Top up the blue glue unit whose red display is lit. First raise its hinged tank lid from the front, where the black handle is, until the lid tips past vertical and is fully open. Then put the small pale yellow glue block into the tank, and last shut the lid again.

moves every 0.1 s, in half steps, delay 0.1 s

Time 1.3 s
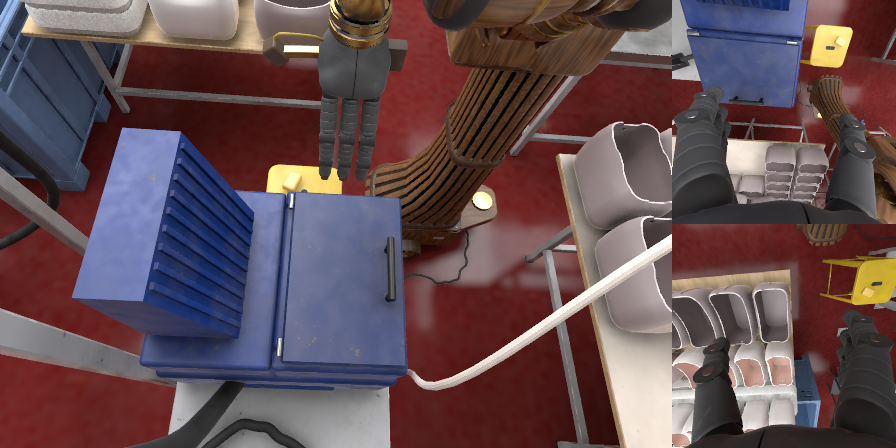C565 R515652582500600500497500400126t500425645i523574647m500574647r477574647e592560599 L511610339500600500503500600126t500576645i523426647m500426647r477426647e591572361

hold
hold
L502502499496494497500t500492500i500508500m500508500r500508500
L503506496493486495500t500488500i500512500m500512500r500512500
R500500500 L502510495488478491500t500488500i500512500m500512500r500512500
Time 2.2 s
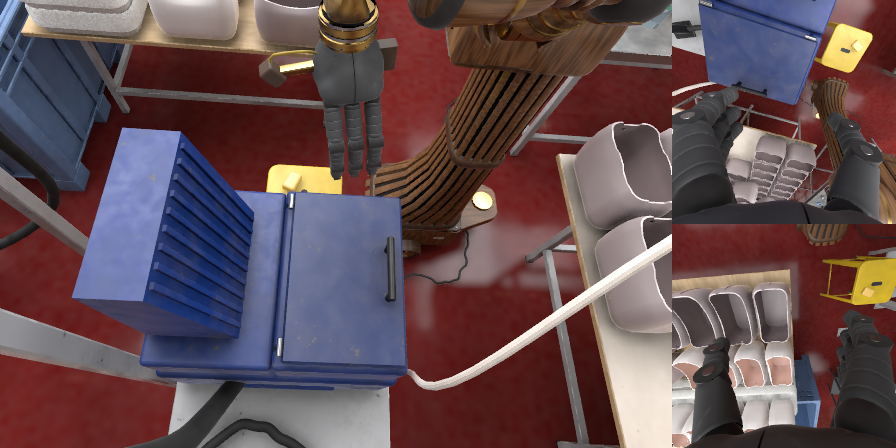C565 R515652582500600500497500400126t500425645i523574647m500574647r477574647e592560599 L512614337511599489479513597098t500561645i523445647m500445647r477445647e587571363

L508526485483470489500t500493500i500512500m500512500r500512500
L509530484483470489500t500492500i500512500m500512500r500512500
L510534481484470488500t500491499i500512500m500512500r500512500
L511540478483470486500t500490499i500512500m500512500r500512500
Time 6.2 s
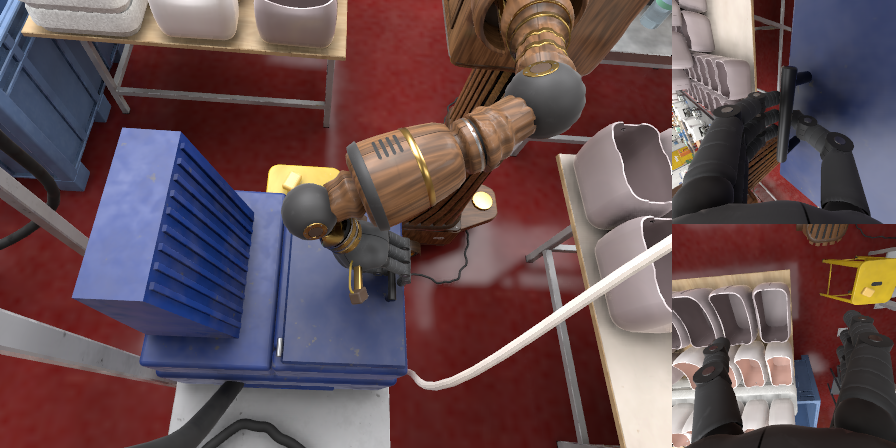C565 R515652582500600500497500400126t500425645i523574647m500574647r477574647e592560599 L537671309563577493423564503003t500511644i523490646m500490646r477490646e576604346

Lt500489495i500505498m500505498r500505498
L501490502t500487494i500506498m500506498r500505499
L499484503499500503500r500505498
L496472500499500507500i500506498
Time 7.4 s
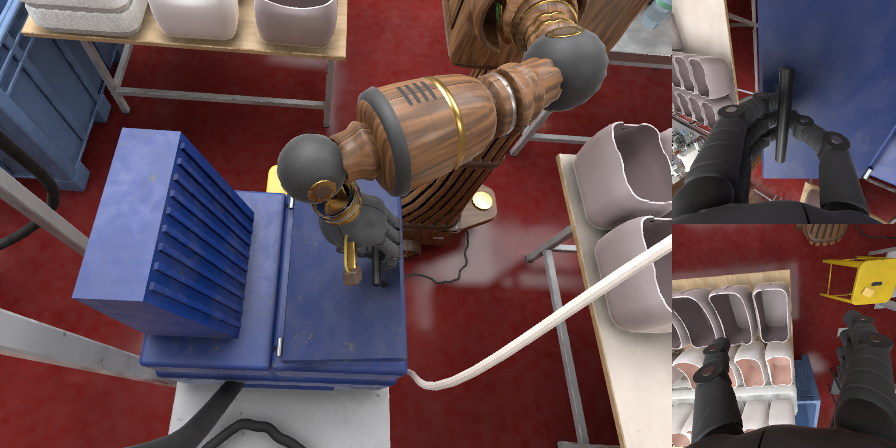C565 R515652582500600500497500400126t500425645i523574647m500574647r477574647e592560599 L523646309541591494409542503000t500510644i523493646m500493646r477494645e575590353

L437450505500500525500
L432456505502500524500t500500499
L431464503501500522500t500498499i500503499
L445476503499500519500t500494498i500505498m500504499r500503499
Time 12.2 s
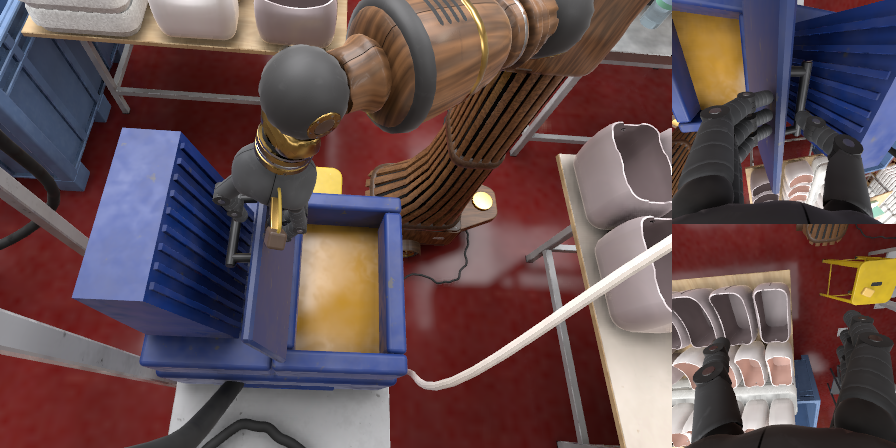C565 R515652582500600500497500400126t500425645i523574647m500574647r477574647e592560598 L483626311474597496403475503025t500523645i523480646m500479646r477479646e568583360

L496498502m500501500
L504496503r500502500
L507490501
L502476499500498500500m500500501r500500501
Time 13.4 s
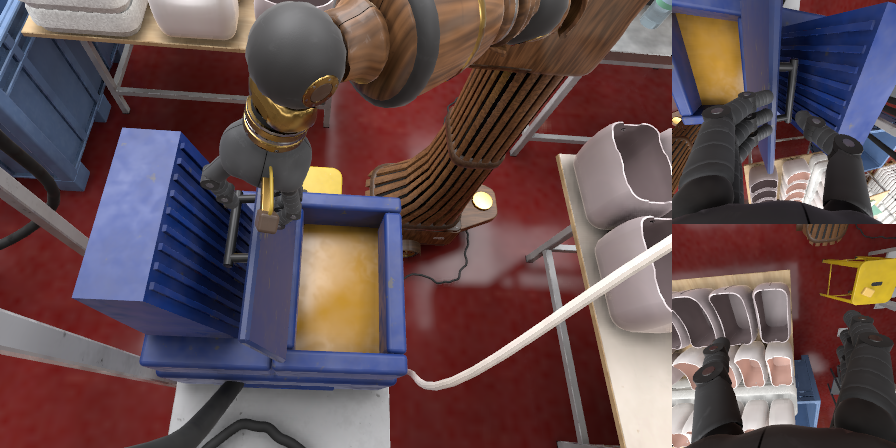C565 R515652582500600500497500400126t500425645i523574647m500574647r477574647e592560599 L482616311474597495403474503026t500523645i523479647m500479647r477479647e562582364

hold
hold
L504498500
hold
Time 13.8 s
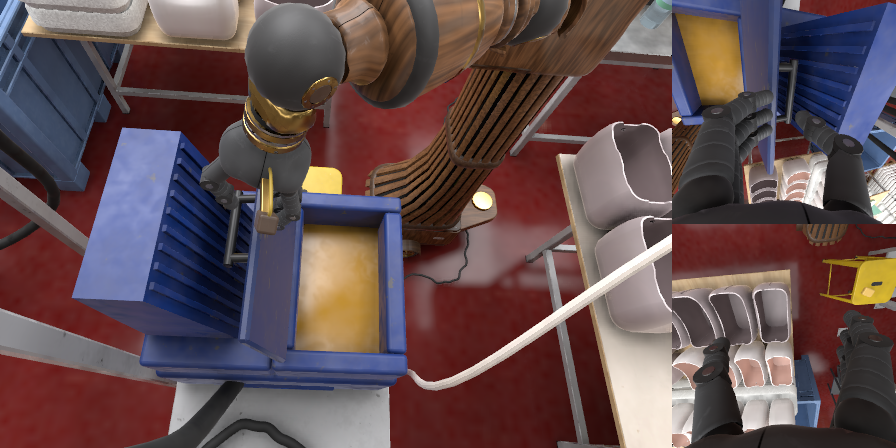C565 R515652582500600500497500400126t500425645i523574647m500574647r477574647e592560599 L481616311474597495403474503026t500523645i523479647m500479647r477479647e562582364

R502498499
hold
L500498500
L491494509502500504500t500508500i500491500m500492500r500491500
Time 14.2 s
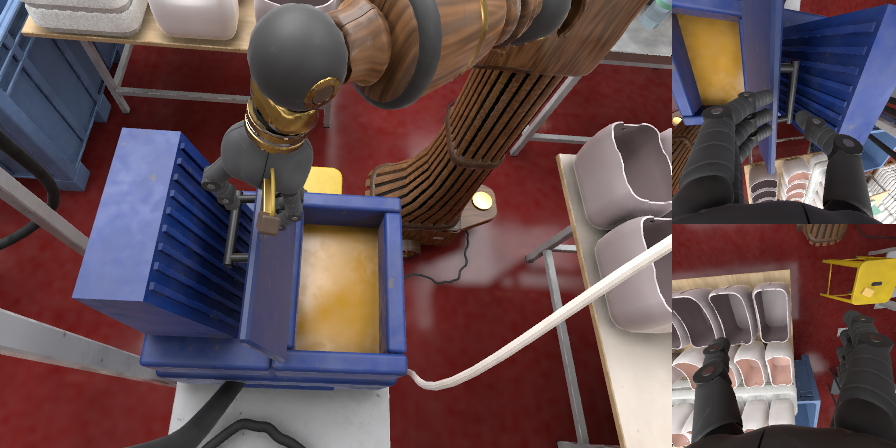C565 R515652582500600500497500400126t500425645i523574647m500574647r477574647e592560599 L482616311474597495403474503026t500523645i523479647m500479647r477479647e563581364

L483488523504500511500t500517500i500483500m500483500r500483500
L475482541509500520500t500519500i500481499m500481500r500481500
L463474561513502527500
L450474580515502533500
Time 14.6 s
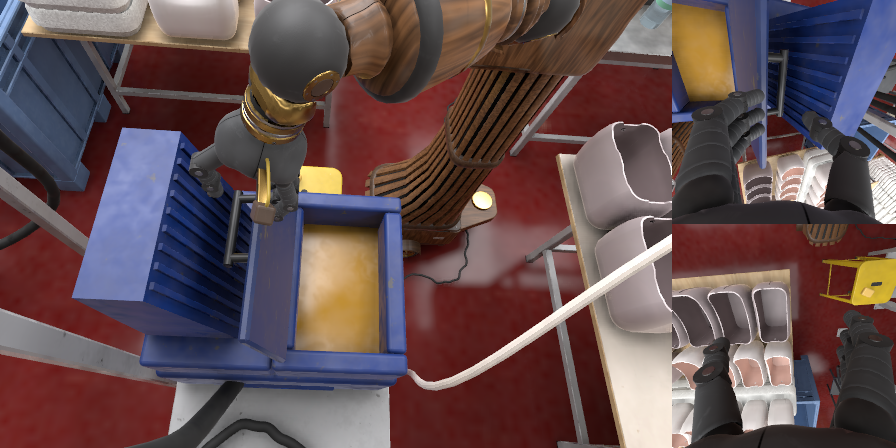C565 R515652581500600500497500400126t500425645i523574647m500574647r477574647e592560599 L477613317464593500407464501055t500536645i523464647m500464647r477464647e568578364

L444476590517502532500i500497500
L447480590519502531500
L450486589521504530500
L457494587522504529500
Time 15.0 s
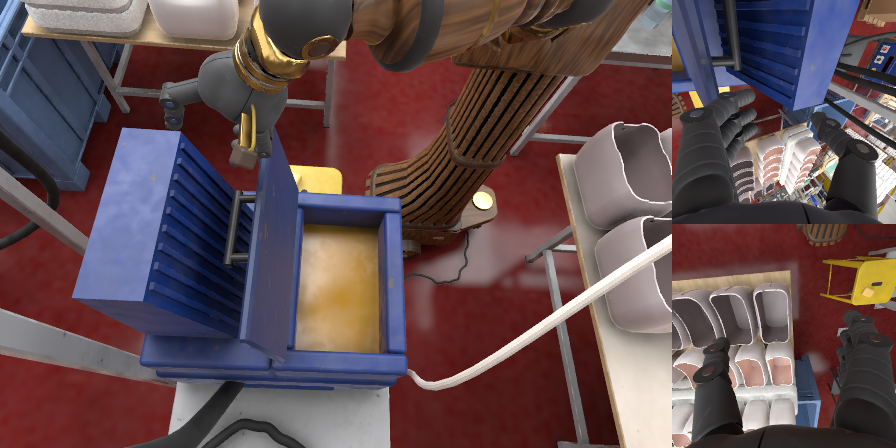C565 R516652582500600500497500400126t500425645i523574647m500574647r477574647e593560599 L466609334446584510416446497064t500542645i523459646m500459647r477460647e574575364

L462498589524504528500
L470500591525502530500
L474502594527502529500
L478508594530500525500
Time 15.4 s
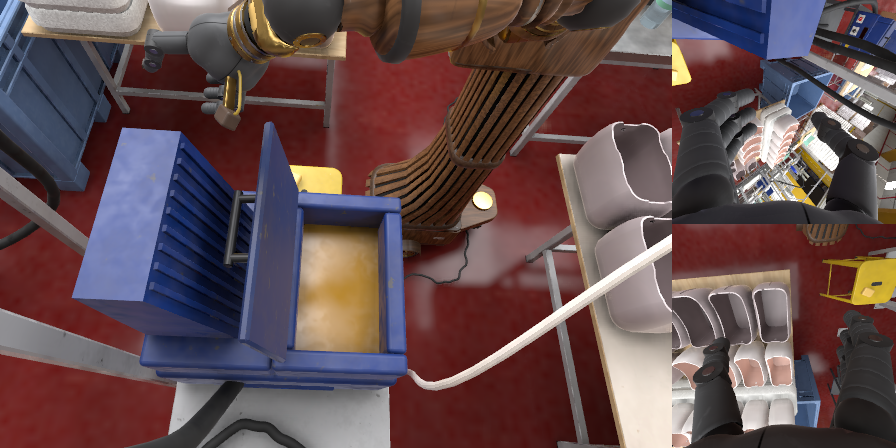C565 R515652582500600500497500400126t500425645i523574647m500574647r477574647e592560599 L457608354430568524429431488065t500542645i523459647m500459647r477459647e581574362

L481516590529498523500
L486524583530496522500
L491530575531494519500
L497538565530488518500
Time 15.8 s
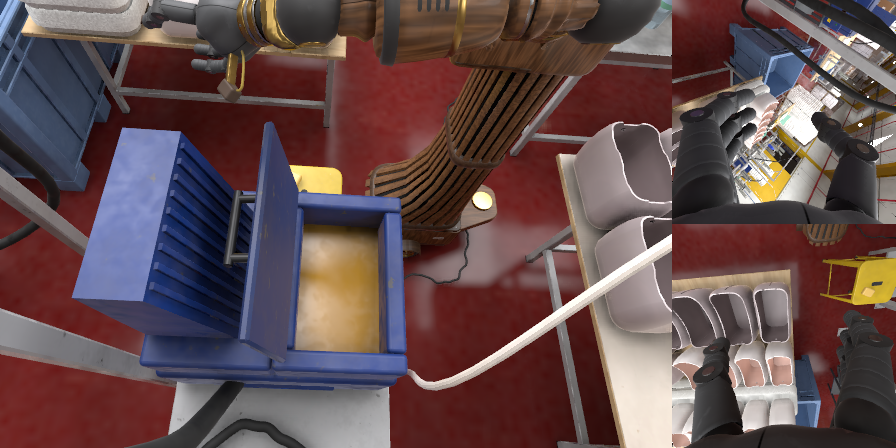C565 R515652582500600500497500400126t500425645i523574647m500574647r477574647e592560599 L452610375420548535442424471065t500542645i523459647m500459647r477459647e584577359

L503548555531484515500
L508554544528482510500
L510554531522482506500
L512554523521482505500
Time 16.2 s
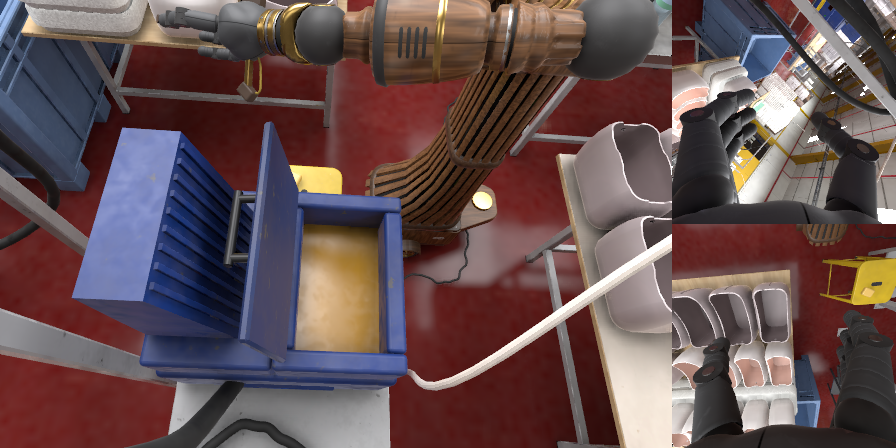C565 R515652582500600500497500400126t500425645i523574647m500574647r477574647e592560599 L452620387411531534455427449065t500542645i523459647m500459647r477459647e586584353

Re500500500 L518562513518480499500e504554470
L523570505516476496500
L530582500518472490500
L534586495517472489500
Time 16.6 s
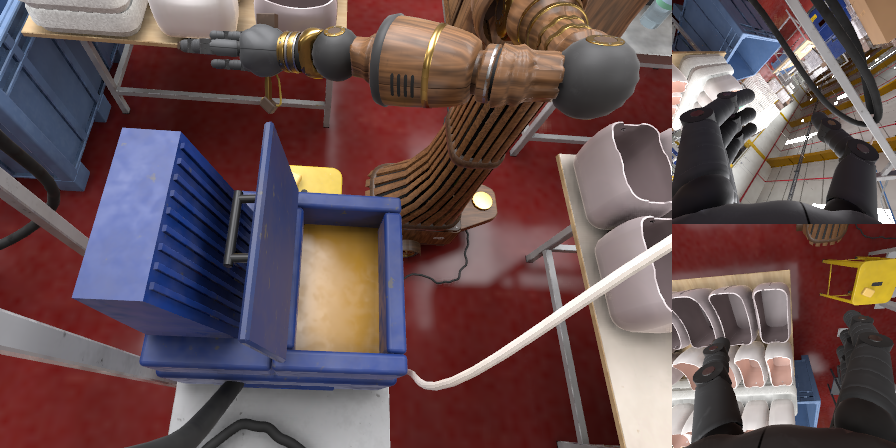C565 R515653582500600500497500400126t500425645i523574647m500574647r477574647e592560599 L455633390407526524464435433065t500542645i523459647m500459647r477459647e587596346

L538592491516472487500
L539592488515472485500
L539592488514472483500
L538594486515474481500e509600491
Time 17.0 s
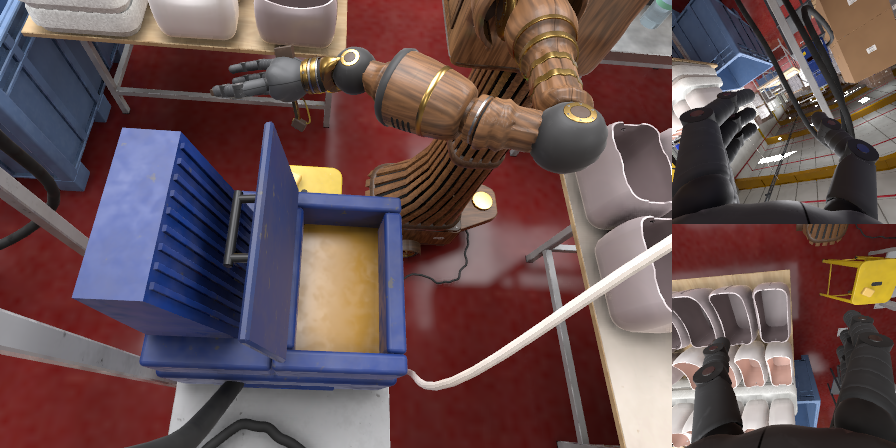C565 R515652582500600500497500400126t500425645i523574647m500574647r477574647e592560599 L463653388406533508475447419065t500542645i523459647m500459647r477459647e590618340

L534586488515478482500e509594495
L527570490515482485500e511600503
L521562493513484486500e512604509
L518562495513484486500
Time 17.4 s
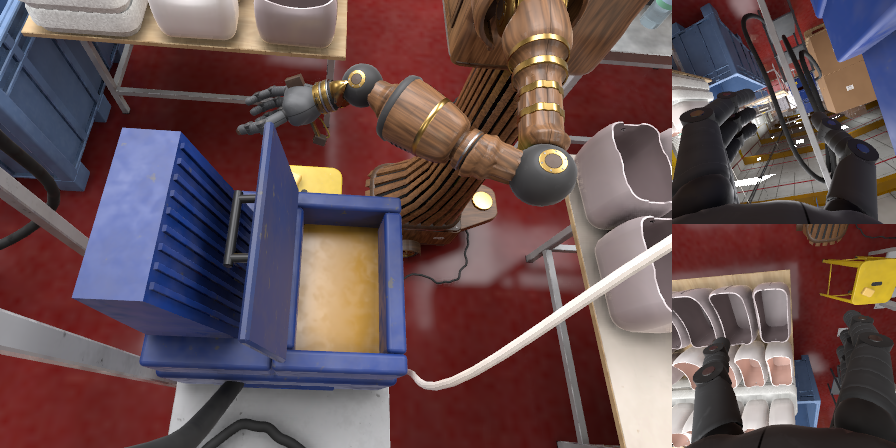C565 R515652582500600500497500400126t500425645i523574647m500574647r477574647e592560599 L470672385411545496483460410065t500542645i523459647m500459647r477459647e593641339

L516570496517484486500
L515580499521482484500
R500500500 L511588503521482484500
L507594510523482483500
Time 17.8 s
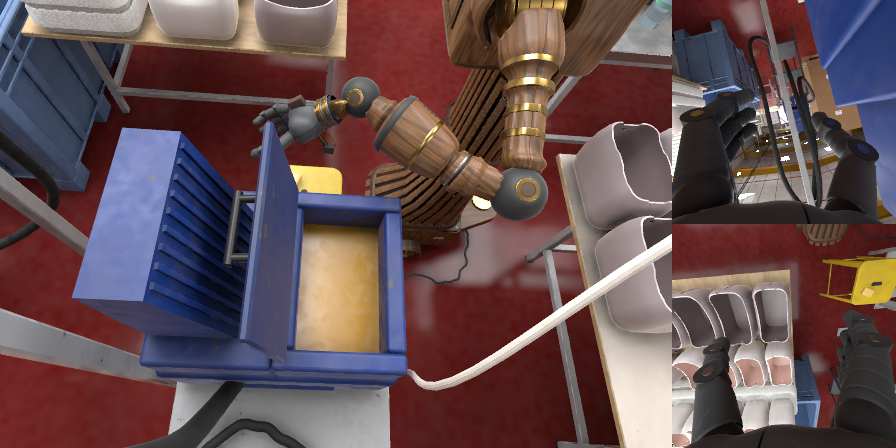C565 R515652582500600500497500400126t500425645i523574647m500574647r477574647e592560599 L474688384417555492491473404065t500542645i523459647m500459647r477459647e595665344

L504596516524480482500
L500596521526480481500
L496596527526480481500
L497596531524482482500
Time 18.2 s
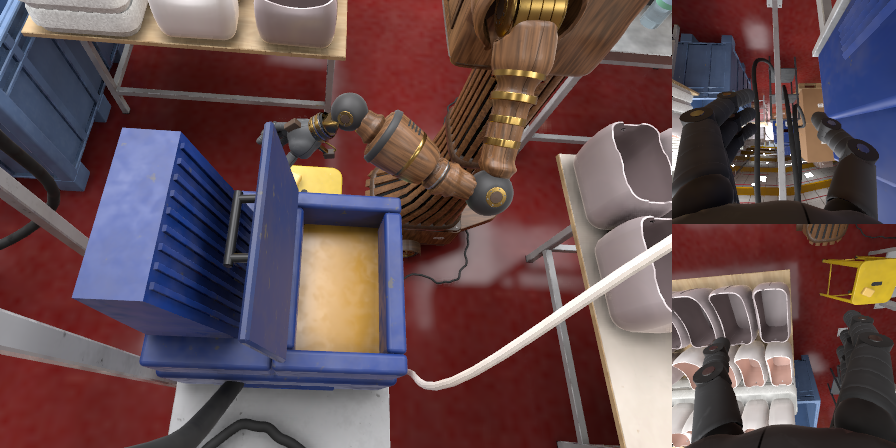C565 R515652582500600500497500400126t500425645i523574647m500574647r477574647e592560599 L475710388426567493503492400065t500542645i523459647m500459647r477459647e595692362

L496592539523482480500
L496590543523480480500
L496588548521480480500
L497588549520480478500
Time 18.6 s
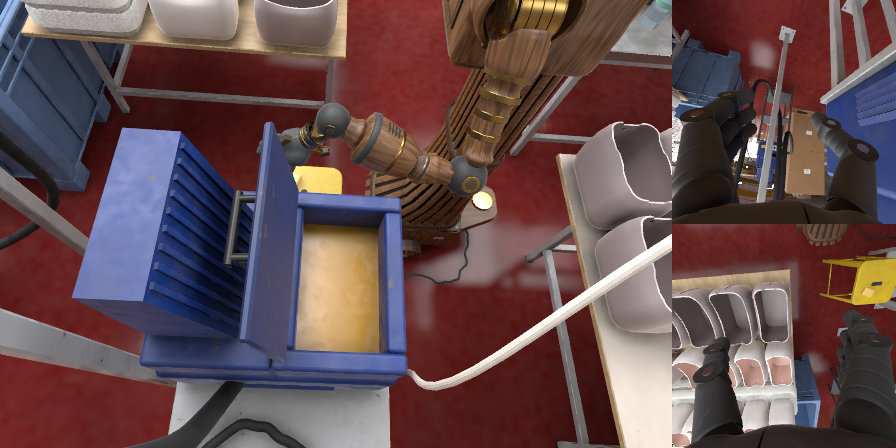C565 R515652582500600500497500400126t500425645i523574647m500574647r477574647e592560599 L474731396438578496517509402065t500542645i523459647m500459647r477459647e591709383

L499586553520480478500
L501584556519480476500
L503580560516480475500
L504576562513480474500
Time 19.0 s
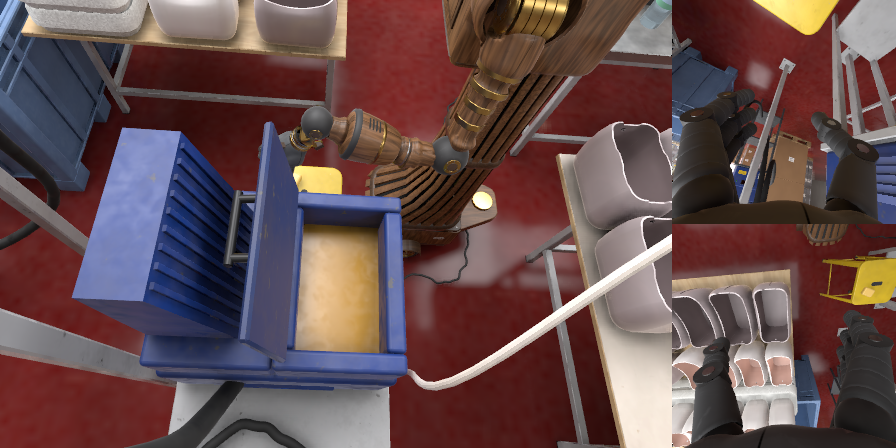C565 R515652582500600500497500400126t500425645i523574647m500574647r477574647e592560599 L474751408453588501535519408065t500542645i523459647m500459647r477459647e586716402

L509576566511480474500
L512574568510480472500
L516570571507480471500
L518568570504480470500
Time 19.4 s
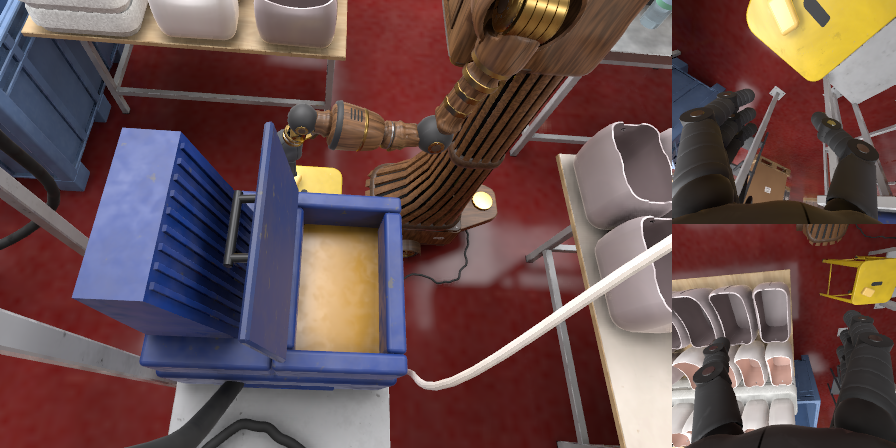C565 R515652582500600500497500400126t500425645i523574647m500574647r477574647e592560599 L476768422472596503552518417065t500542645i523459647m500459647r477459647e578718419

L522568570502480470500
L525566566498480471500
L521556550497484479500
L515544531497490486500
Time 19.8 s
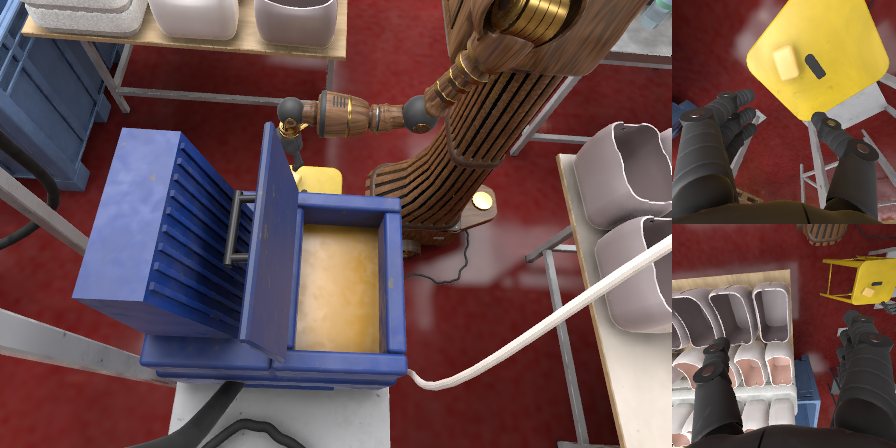C565 R515652582500600500497500400126t500425645i523574647m500574647r477574647e592560599 L481784438494600501567505426065t500542645i523459647m500459647r477459647e570716433

L509526513
L504508503
hold
hold
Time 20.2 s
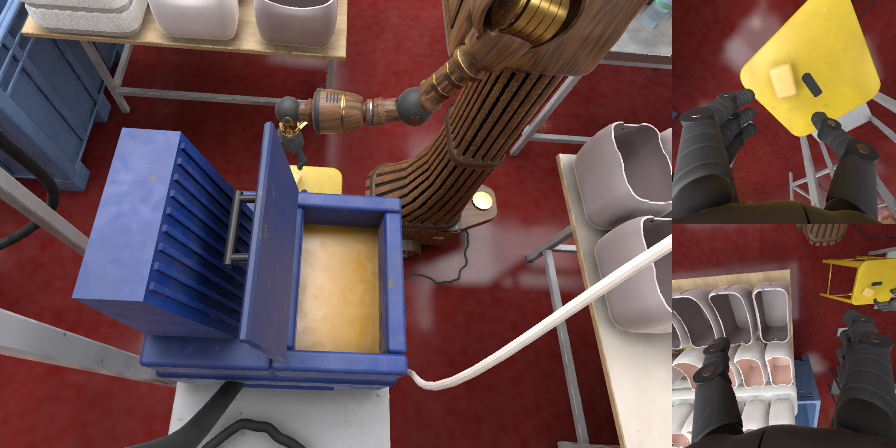C565 R515652582500600500497500400126t500425645i523574647m500574647r477574647e592560599 L484790442500600500570500429065t500542645i523459647m500459647r477459647e567714436

hold
hold
hold
L497500499
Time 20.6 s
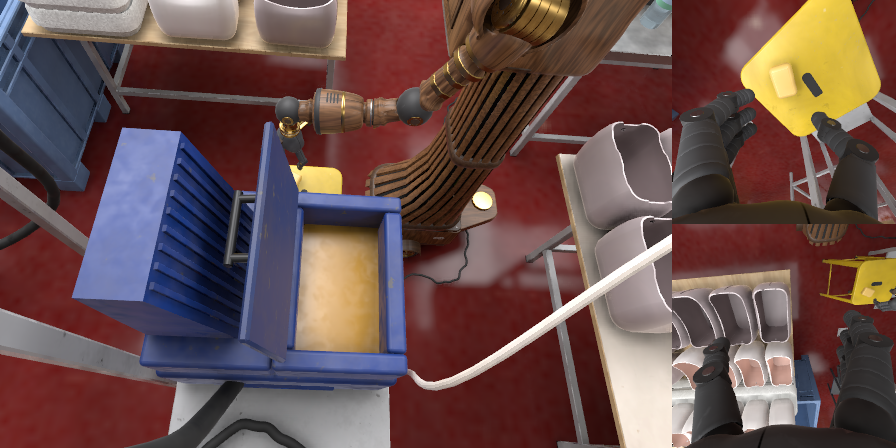C565 R515652582500600500497500400126t500425645i523574647m500574647r477574647e592560599 L484790442500600500570500429065t500542645i523459647m500459647r477459647e568714436

hold
hold
hold
R500504500 L500504500
R500516500e500516500 L500516500e500516500
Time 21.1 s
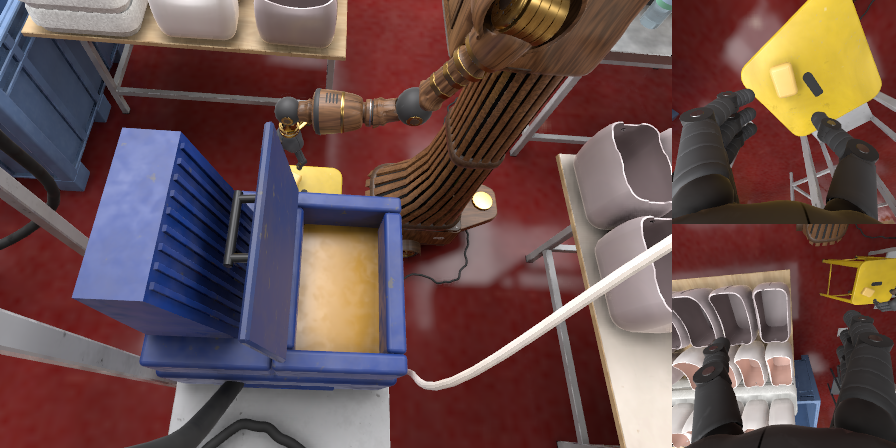C565 R515652582500600500497500400126t500425645i523574647m500574647r477574647e592560599 L483790442500600500570500429065t500542645i523459647m500459647r477459647e567714436

R500532500e502534499 L500532500e500534500
R500540500e502542499 L502540499e500544500
R500538500e502540499 L500538500e500542500
R502528499e502530499 L500528500e500532500
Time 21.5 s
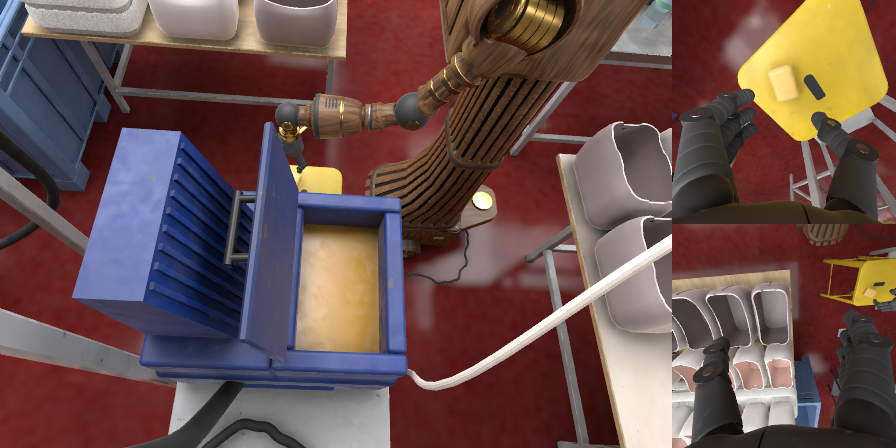C565 R515659582500600500497500400126t500425645i523574647m500574647r477574647e592566599 L483796442500600500570500429065t500542645i523459647m500459647r477459647e567720436

hold
hold
hold
hold
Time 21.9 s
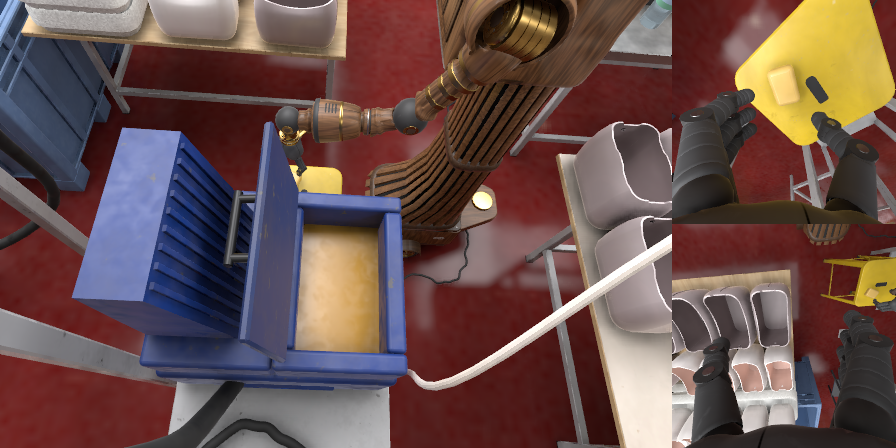C565 R515662582500600500497500400126t500425645i523574647m500574647r477574647e592570599 L483800442500600500570500429065t500542645i523459647m500459647r477459647e567724436

hold
L500508500500492500500
L501516497500482500500
L501524497500474500500
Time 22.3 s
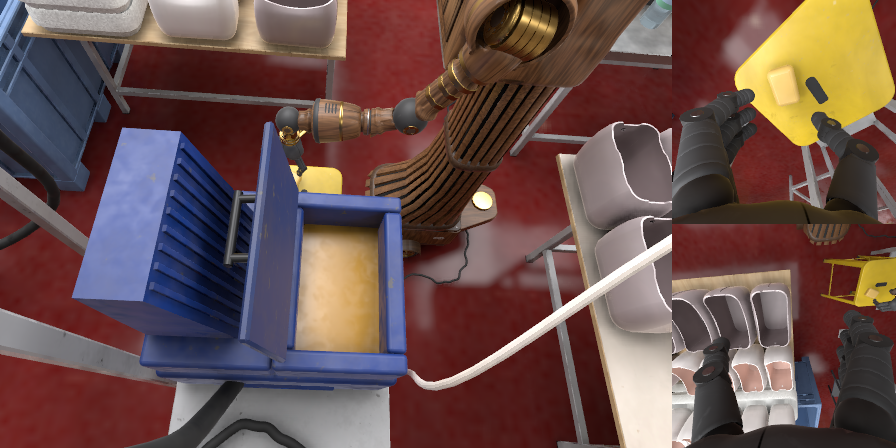C565 R515662582500600500497500400126t500425645i523574647m500574647r477574647e592570599 L483801442500600500572500431065t500542645i523459647m500459647r477459647e567724436

L501530497500468500500
L501538497500464500500
L501544497500464500500
L500556500501474502500
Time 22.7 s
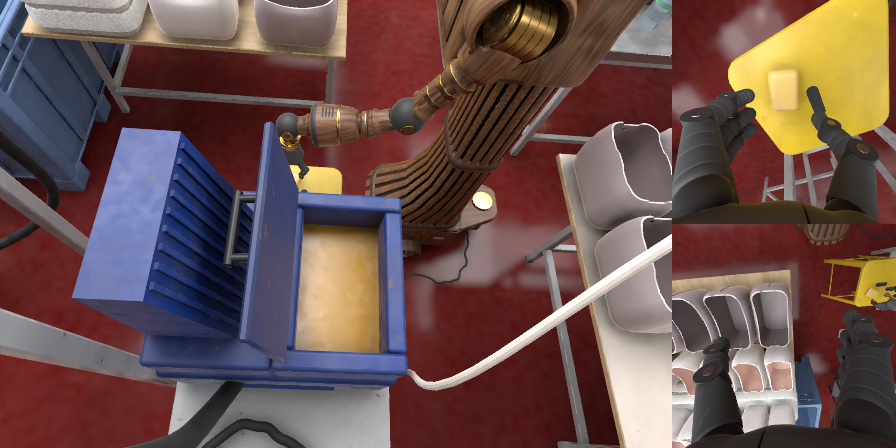C565 R515662582500600500497500400126t500425645i523574647m500574647r477574647e592570599 L483808442500600500586500449065t500542645i523459647m500459647r477459647e565723435

L500568500501486502500
R497500499 L499564498500494500500
L499552498500498500500t500496500i500504500m500504500r500504500
L500534500t500488500i500512500m500512500r500512500
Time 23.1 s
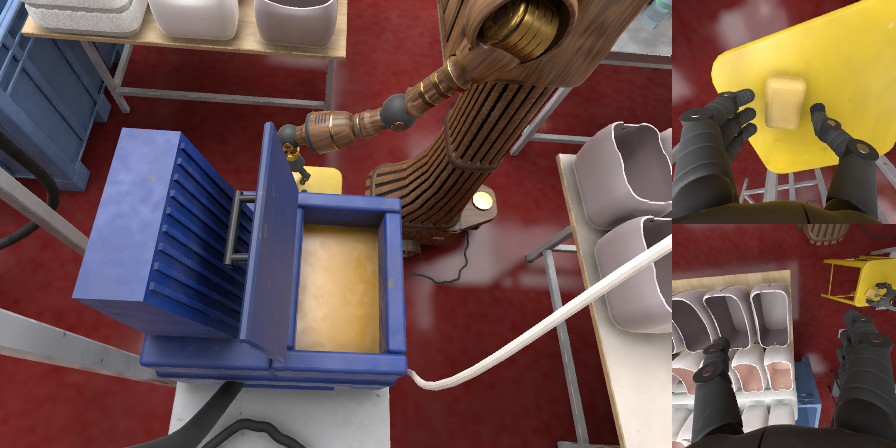C565 R515662582500600500497500400126t500425645i523574647m500574647r477574647e592570598 L483821441500600500592500461065t500542645i523459647m500459647r477459647e556719435

L501518502t500488500i500512500m500512500
L501506502t500488500i500512500m500511500r500511500
Lt500492498i500503499m500503499r500504499
Lt500481495i500508498m500508498r500509498
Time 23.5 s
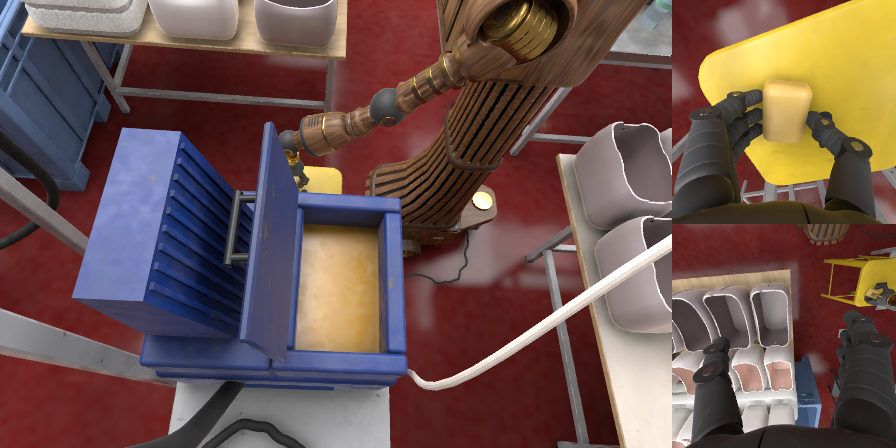C565 R515662582500600500497500400126t500425645i523574647m500574647r477574647e592570599 L483826441500600500592500462047t500534645i523469647m500469647r477469647e550715434

Lt500469488i500514496m500515496r500515496
Lt500468487i500516495m500517495r500517495
Lt500467487i500519495m500520495r500520495
hold
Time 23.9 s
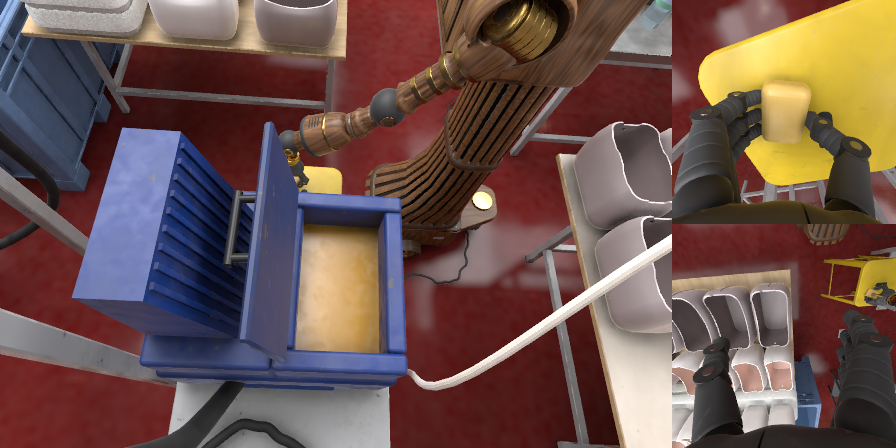C565 R515662582500600500497500400126t500425645i523574647m500574647r477574647e592570599 L483826441500600500592500462044t500531644i523470646m500469646r477469647e550715434

hold
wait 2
R501494502 L500494500e500496500
R501480502e501484502 L500482500e500484500
R502466499e500468500 L501466502e503470501
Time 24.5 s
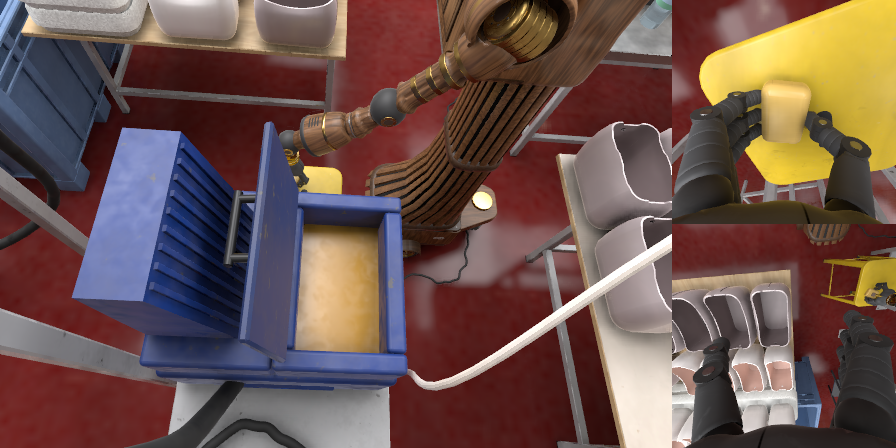C565 R515661582500600500497500400126t500425645i523574647m500574647r477574647e592570599 L483826441500600500592500462043t500531644i523470646m500469646r477469647e550715434

R502458499e499458498 L503456501e504464500
R502462499e498460501 L502458499e497456499
R502474499e498472501 L499472498e495466498
Re500488500 Le497486499
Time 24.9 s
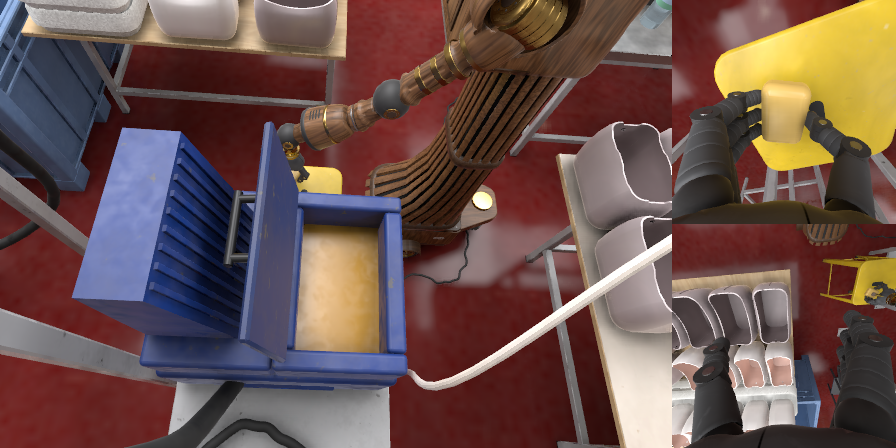C565 R515653582500600500497500400126t500425645i523574647m500574647r477574647e592562599 L483817441500600500592500461043t500531644i523470646m500469646r477469647e550707434

L500498500
hold
hold
hold
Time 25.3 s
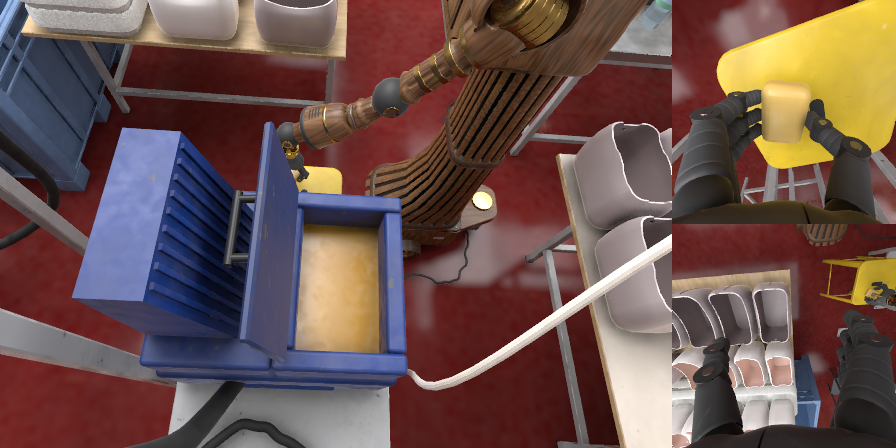C565 R515653582500600500497500400126t500425645i523574647m500574647r477574647e592560599 L483817441500600500592500462043t500531644i523470646m500469646r477469647e550705434

L501488497
L498474492
L497454477
R503498501 L498438462501500502500
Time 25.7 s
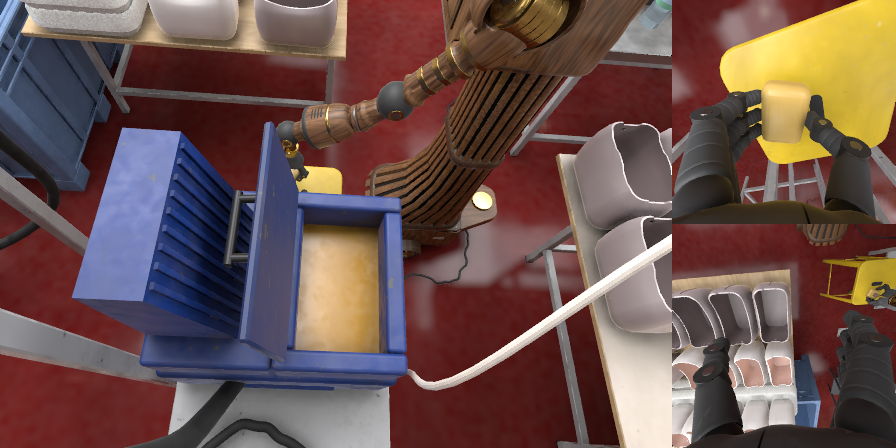C565 R515653582500600500497500400126t500425645i523574647m500574647r477574647e592560599 L482813440500600500592500462043t500531644i523470646m500469646r477469647e554708434

L504426452501502502500
L508418448503504501500
L510412447504504503500
L512412448503506505500
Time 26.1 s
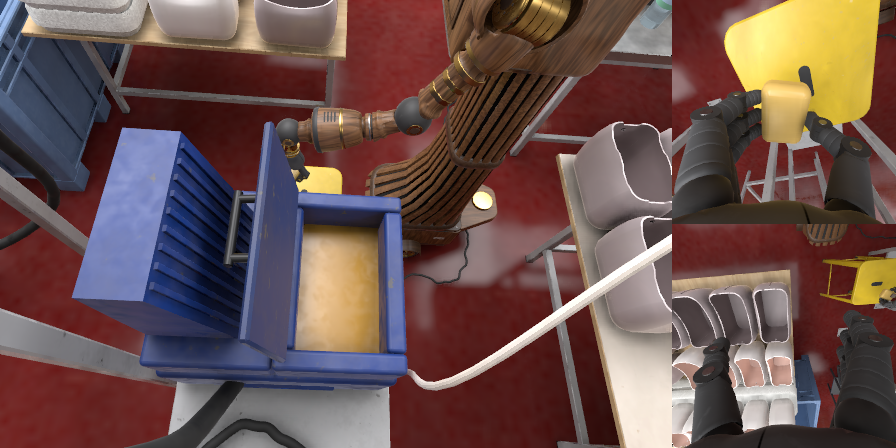C565 R515652582500600500497500400126t500425645i523574647m500574647r477574647e592561599 L483796429498600502592502460043t500531644i523470646m500469646r477469647e566714428

L517410447503508505500
L521408450502508504500
R504498498 L522406452503510505500
L523406454503512505500
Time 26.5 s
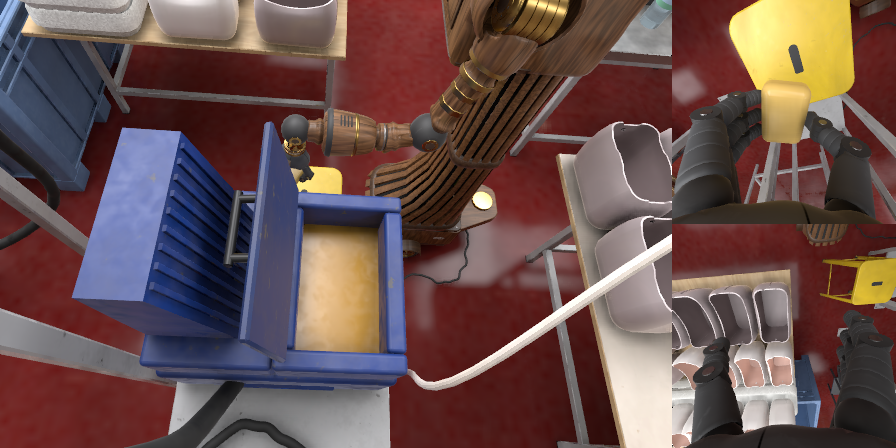C565 R515652582500600500497500400126t500425645i523574647m500574647r477574647e592561599 L487776419494600504589507455043t500531644i523470646m500469646r477469647e575717418

L524406457501514506500
L523406463501514506500
L521404463501516506500
L521402463502518508500
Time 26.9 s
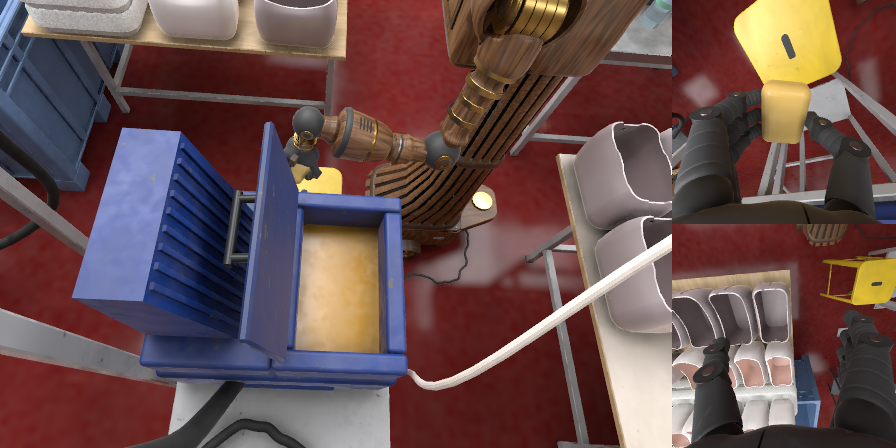C565 R515652582500600500497500400126t500425645i523574647m500574647r477574647e592560599 L493752409488599506582513444043t500531644i523470646m500469646r477469647e583715399

L522402465501520506500
L520402466501520506500
L520402466500520504500
L523402467499520503500
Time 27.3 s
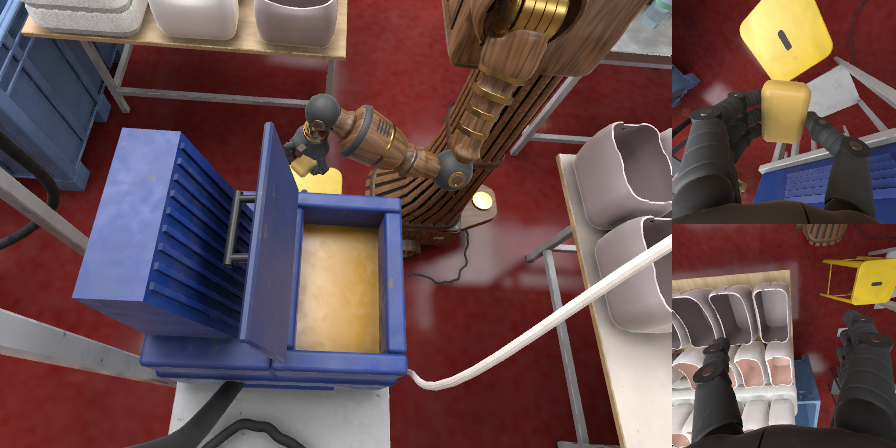C565 R515652582500600500497500400126t500425645i523574647m500574647r477574647e592560599 L498731402484598508571517432043t500531644i523470646m500469646r477469647e584706379

L523402467500520500500
L525402466498520496500
L527404462499518494500
L530406459498516492500
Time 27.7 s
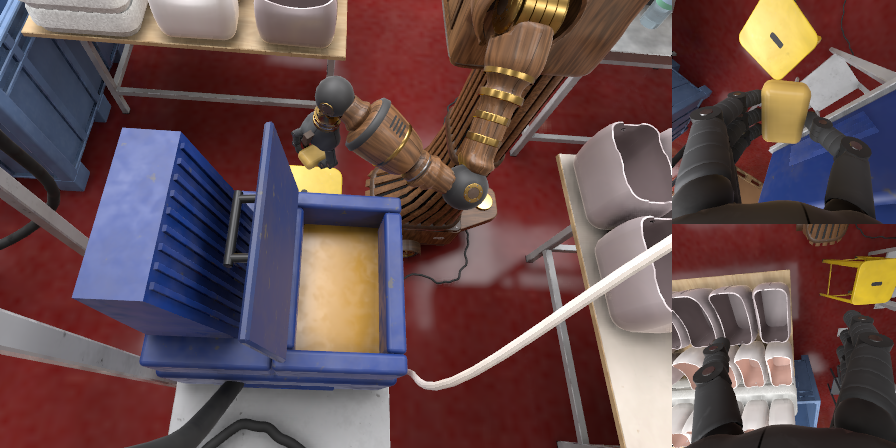C565 R515652582500600500497500400126t500425645i523574647m500574647r477574647e592560599 L504710394487599509560515422043t500531644i523470646m500469646r477469647e584687359

L529406457497514490500
L530406454499510489500
L528408451498508488500
L526410447496506489500
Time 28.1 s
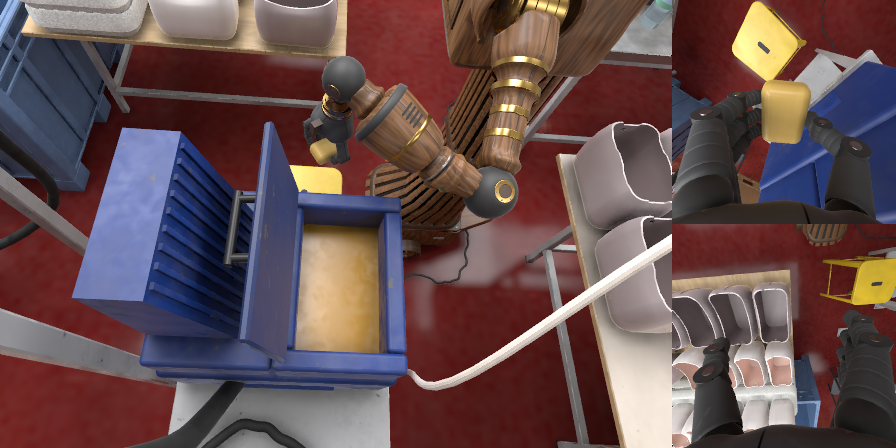C565 R515652582500600500497500400126t500425645i523574647m500574647r477574647e592560599 L510693386494600507554509417043t500531644i523470646m500469646r477469647e585667347

L523412442496506489500
L521418438496508489500
L514438447498508492500
L508458457499506494500
